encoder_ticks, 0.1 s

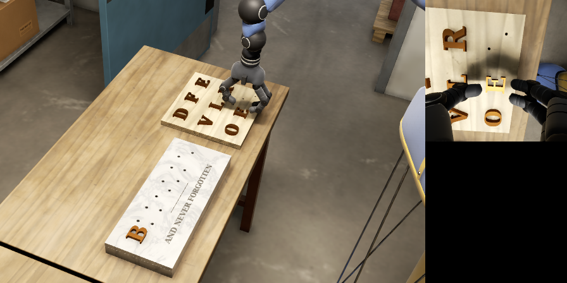R joints 97 72 -123 119 -65 -11 -26, 545 -486 34, 0 0 -100, -94 34 0, 51, tips 0 -38 161, 15 36 162, -15 36 162. Torso joints 807. Base. Camera 715 916 1182, -4 -73 -69, -100 -2 8
3146,2869,649,3404,1305,1918,1750,51,0,-38,161,15,36,162,-15,36,162,807,0,0,2048

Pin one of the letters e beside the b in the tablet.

3143,2866,649,3401,1309,1917,1750,51,0,-38,161,15,36,162,-15,36,162,807,0,0,2048
